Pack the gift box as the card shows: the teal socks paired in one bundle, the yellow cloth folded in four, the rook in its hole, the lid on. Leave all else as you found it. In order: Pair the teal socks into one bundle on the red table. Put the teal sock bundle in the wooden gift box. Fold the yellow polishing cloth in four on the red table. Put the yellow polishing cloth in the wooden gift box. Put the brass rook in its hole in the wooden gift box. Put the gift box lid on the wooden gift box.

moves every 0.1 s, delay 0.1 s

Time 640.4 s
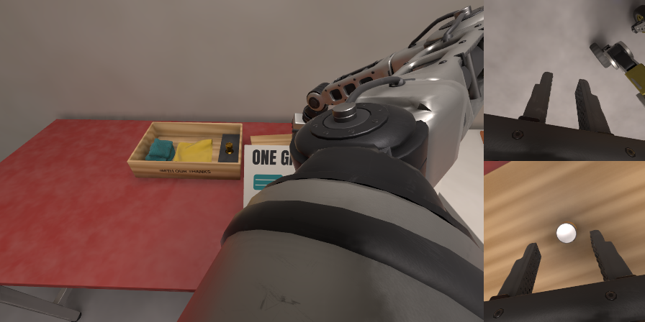C544 R557615393503596528599500488059e579518325 L407599213500600500599500513028e406534142 E438544

hold
hold
hold
R499500500
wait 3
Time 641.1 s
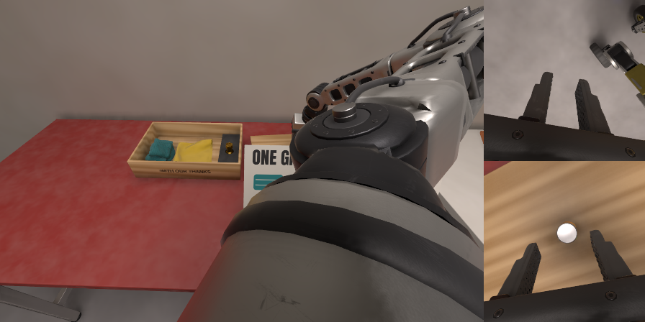C544 R557615393503596528599500488059e579518326 L407599213500600500599500513028e406534142 E438544

R501511502
R503521503
R502524505
R501520505
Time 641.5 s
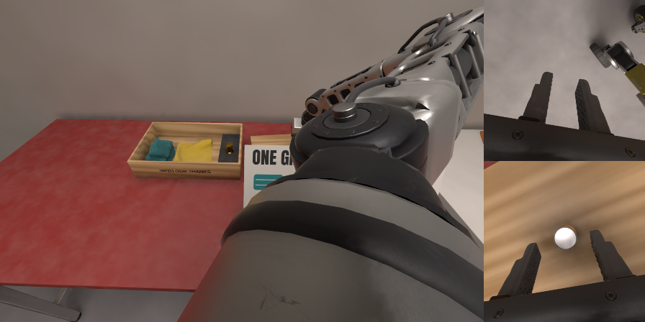C544 R557622394503596528599500488059e576521329 L407599213500600500599500513028e406534142 E438544

R501512503
hold
hold
R500499500500500500460
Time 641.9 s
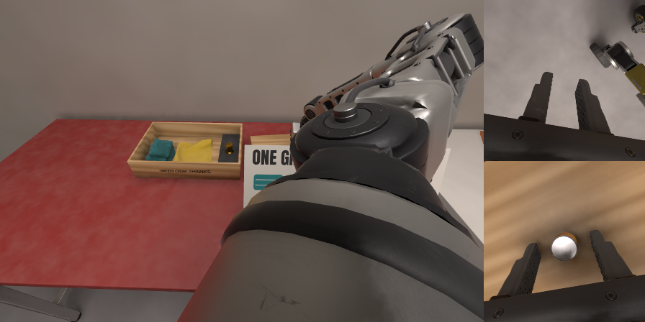C544 R558625395503596528599500488059e575523331 L407599213500600500599500513028e406534142 E438544

R500500500499500500460
R500500500499500500460e501502499
R499500500500500500473e502502498
hold
